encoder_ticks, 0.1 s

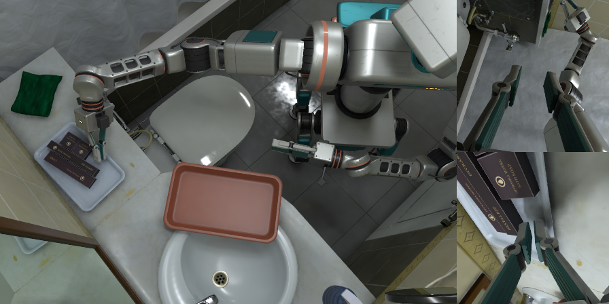R joints -5 74 66 49 -123 99 37, 428 -950 32, 63 -4 -78, -64 54 -54, 6. L joints 64 -7 -75 96 -118 34 52, 352 -364 15, -20 -97 -10, 1 -11 99, 34. Torso joints 123. Camera 762 -509 1230, -30 -2 -95, -6 100 0
1993,2895,2798,2602,644,3169,2474,6,2771,1969,1191,3140,704,2436,2642,34,123

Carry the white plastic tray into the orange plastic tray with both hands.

1973,2871,2831,2639,627,3188,2468,8,2771,1969,1191,3139,706,2435,2641,34,123
